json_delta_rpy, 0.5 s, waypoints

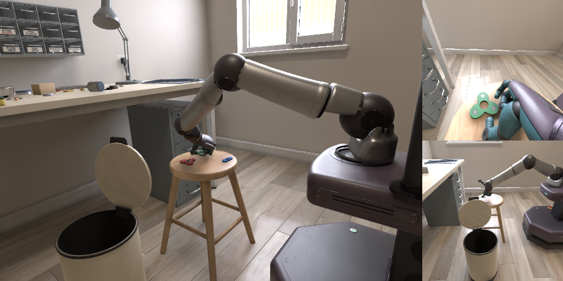R 701 -101 459, 45 -22 -86, -44 -90 0, 28, tips 16 17 106, 16 76 107, 6 44 75, -10 40 66, -21 39 60. Camera -34 714 844, 61 -74 -29, -78 -63 -5

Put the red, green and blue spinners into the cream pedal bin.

{"arm": {"position": {"x": 4.4, "y": -8.5, "z": -16.0}, "rotation": {"roll": 0.0, "pitch": -0.1, "yaw": 0.0}, "thumb": {"thumb_x": -0.1, "thumb_y": 0.0, "thumb_z": -0.1}, "index": {"index_x": -0.1, "index_y": 0.1, "index_z": 0.0}, "middle": {"middle_x": 0.0, "middle_y": 0.0, "middle_z": 0.1}, "ring": {"ring_x": -0.1, "ring_y": 0.0, "ring_z": -0.8}, "little": {"little_x": 0.3, "little_y": 0.0, "little_z": 0.1}}}
